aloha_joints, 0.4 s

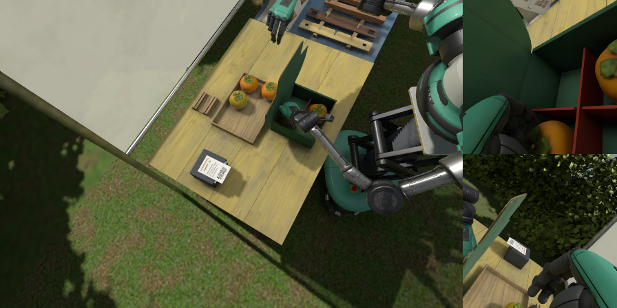R joints 63 50 -25 79 104 -76 -46, 597 -263 1077, 21 36 -91, 46 79 42, 9, tips 15 35 124, 24 59 126, 6 59 126, -10 40 66, -21 39 59. L joints 62 23 -62 86 66 -57 -33, 551 -41 856, 22 -3 -97, -19 98 -7, 46, tips 15 -4 125, 15 -86 125, 6 -45 63, -10 -43 55, -22 -42 51. Torso joints 241. Base. Camera 676 453 1809, 10 -33 -94, -99 -4 -10
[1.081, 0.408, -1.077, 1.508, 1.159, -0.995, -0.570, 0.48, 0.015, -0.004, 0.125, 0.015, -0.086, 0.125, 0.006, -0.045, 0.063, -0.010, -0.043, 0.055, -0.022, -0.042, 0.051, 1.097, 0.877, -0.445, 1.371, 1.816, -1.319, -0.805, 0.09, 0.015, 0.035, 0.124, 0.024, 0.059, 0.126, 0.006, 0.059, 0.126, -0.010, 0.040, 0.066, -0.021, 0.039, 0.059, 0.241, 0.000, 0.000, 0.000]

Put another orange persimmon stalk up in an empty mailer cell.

[1.079, 0.410, -1.078, 1.512, 1.158, -0.994, -0.568, 0.54, 0.014, 0.000, 0.125, 0.015, -0.090, 0.125, 0.006, -0.045, 0.063, -0.010, -0.043, 0.056, -0.021, -0.042, 0.051, 1.097, 0.877, -0.445, 1.371, 1.815, -1.319, -0.804, 0.09, 0.015, 0.036, 0.124, 0.024, 0.059, 0.126, 0.006, 0.059, 0.126, -0.010, 0.040, 0.066, -0.021, 0.039, 0.059, 0.241, 0.000, 0.000, 0.000]
